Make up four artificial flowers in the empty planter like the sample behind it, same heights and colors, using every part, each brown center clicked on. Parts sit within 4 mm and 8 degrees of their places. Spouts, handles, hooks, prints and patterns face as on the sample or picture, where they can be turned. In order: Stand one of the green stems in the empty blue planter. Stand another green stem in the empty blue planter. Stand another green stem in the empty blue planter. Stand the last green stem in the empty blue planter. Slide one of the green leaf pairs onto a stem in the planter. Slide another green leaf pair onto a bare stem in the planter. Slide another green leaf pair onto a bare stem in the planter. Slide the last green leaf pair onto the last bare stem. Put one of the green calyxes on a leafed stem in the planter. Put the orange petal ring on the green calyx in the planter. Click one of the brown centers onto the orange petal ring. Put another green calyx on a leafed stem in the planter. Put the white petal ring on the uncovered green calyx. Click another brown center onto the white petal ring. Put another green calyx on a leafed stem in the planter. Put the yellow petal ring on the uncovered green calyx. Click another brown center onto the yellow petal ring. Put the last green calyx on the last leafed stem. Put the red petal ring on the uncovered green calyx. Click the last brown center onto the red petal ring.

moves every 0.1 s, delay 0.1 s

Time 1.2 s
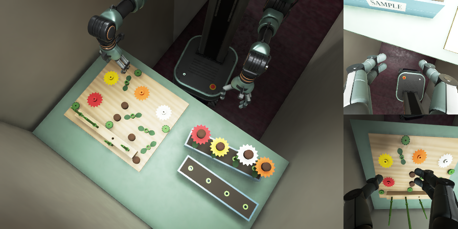C575 R440741369500600492586496449064t500453646i512535647m488535647e476703442 L569762339486594467407499537067t500547646i512463647m488463647e608717426

R493513500496504500500t500509500i500489500m500489500 L532510546495501501500t500491500i500505500m500505500
R493513500496504501500t500512500i500495500m500495500 L530508547497501500500t500489500i500504500m500504500
R493513500496504501500t500512500i500496500m500496500 L529509548t500489500
R493512500496504500500t500512500 L528510548500502499500t500488497i500511497m500511497
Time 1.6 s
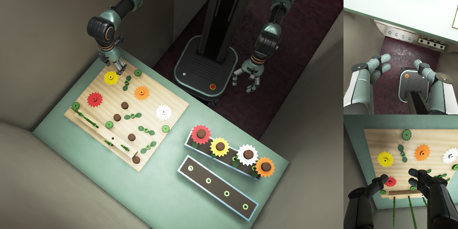C575 R437746369499599487583493445041t500466646i512525647m488525647e475704445 L582765358485591462408501538047t500535646i512471647m488471647e623713450

R493513500496504500500t500505499i500494499m500494499 L527512548501502499500t500496500i500501500m500501500
R493513500496504501500t500518494i500484495m500484495 L525514547503501498500t500499500
R493513500496504501500t500506498i500496499m500496499 L525517548505501497500i500496501m500496501
R492513500496503501500t500516495i500492497m500492497 L524518547507501497500
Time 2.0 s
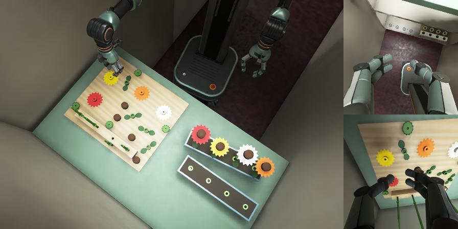C575 R434751369498598481580490440016t500481643i512514644m488514644e474705448 L593770378486592465408502540038t500529645i512473647m488473647e635702467

R492513499496503500500t500494503i500509503m500509503 L523520545508501497500
R493513499496504500500 L524523545508501496500
R494512500496504501500 L523524543509501495500
R494512500496504501500 L523524543510500495500
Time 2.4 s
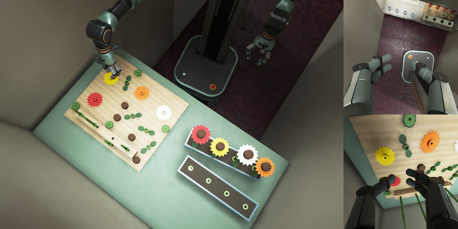C575 R431756368497597476576487437024t500479645i512520646m488520646e473705450 L603779398490596475409502542039t500529645i512472647m488472647e641692476

R494511500497503501500 L523525544510500495500
R495509500498502501500 L524525544510500495500
R496507500498502501500 L522523541510500495500
R497506500498502500500 L519519535509500495500
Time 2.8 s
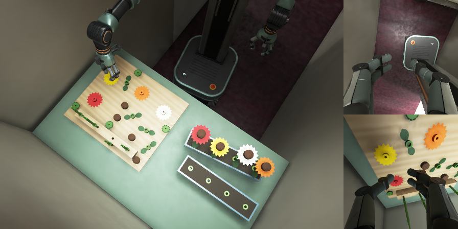C575 R428760368494596472574486434028t500477645i512522647m488522647e473706452 L613789416498599490409502542039t500529645i512472647m488472647e643687480

R497507500498502500500 L514515526507500496500
R497507499 L510510517504500498500
R498505500499501500500 L505505508502500499500
hold
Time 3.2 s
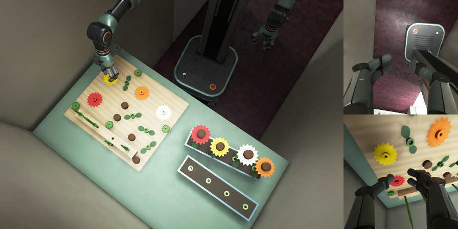C575 R427763367493595470572484433028t500477645i512522647m488522647e472706453 L618794426502600498410503542039t500529645i512472647m488472647e644685482

hold
L500501500
hold
hold
R501502500 L500502500
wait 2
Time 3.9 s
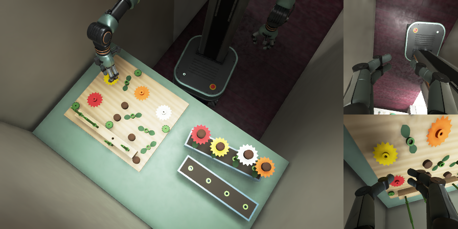C575 R427763367493595470572484433028t500477645i512522647m488522647e472706453 L618794427502600499409503542039t500529645i512472647m488472647e644685482

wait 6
B504500500
B515502500
L500501500 B530504500
B544506500
